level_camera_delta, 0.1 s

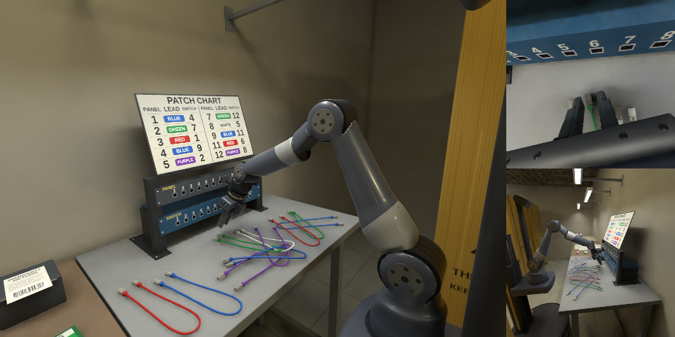R -122 395 860, -43 88 20, 49 5 87, 23. Base. Camera 1298, -1 22 97, 100 3 0

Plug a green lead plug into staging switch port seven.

R501504498 B500500500
